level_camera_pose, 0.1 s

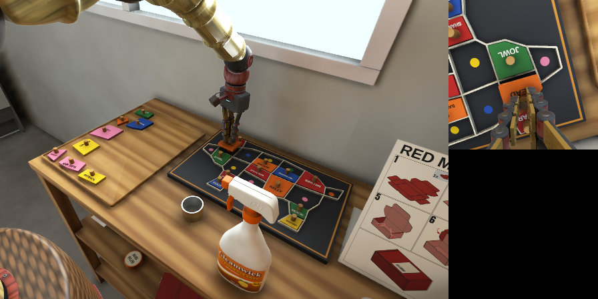R 53 521 721, 0 100 0, -67 0 74, 10. Base. Camera 1450, 4 63 78, 100 -6 0
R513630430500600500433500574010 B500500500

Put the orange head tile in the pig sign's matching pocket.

R513632430500600500433500574000
